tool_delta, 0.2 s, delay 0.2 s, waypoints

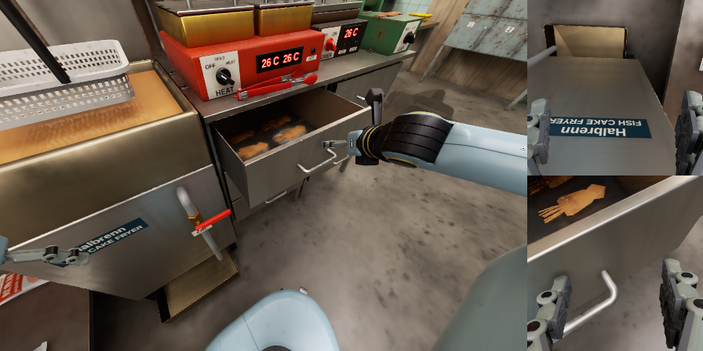R 216 314 390, -4 64 76, 100 -1 6, 80. L -382 351 60, 0 100 -1, -83 -1 -55, 104. Camera 445, 0 75 66, 100 0 0

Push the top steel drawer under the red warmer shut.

R555452564498502501501 L499501501501499500500
